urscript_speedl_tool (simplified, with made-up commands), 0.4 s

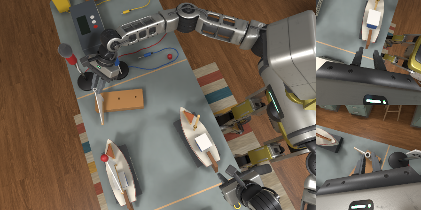R -278 895 393, -40 77 -50, -78 0 63, 18. L 176 877 73, -24 86 44, 89 1 46, 30. Base. Camera 1034, -5 94 34, 100 5 0

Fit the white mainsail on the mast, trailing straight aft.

right: speedl(in_tool([0.014, 0.000, -0.017, 0.00, 0.00, 0.00]), a=5)
right: rq_move(255)
left: speedl(in_tool([0.000, 0.000, 0.000, 0.00, 0.00, 0.00]), a=5)
left: rq_move(185)
set_base([0.000, 0.000, 0.000])
